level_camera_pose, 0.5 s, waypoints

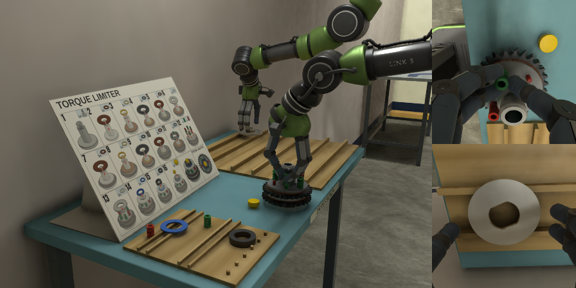R 123 336 1433, 0 100 0, -45 0 -89, 95, tips 0 -57 145, 12 56 147, -12 56 147. L 152 308 837, 0 100 0, -80 0 59, 3, tips 0 11 145, 12 -9 146, -12 -8 146. Base. Camera 392, 0 28 96, 100 0 0
R531584608500600500455500411095t500500500i500500500m500500500 L538577459500600500420500559003t500500500i500500500m500500500 B500500500

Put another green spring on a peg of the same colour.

Rt500499500 L538578459500600500420500559000t500494498i500507497m500506497
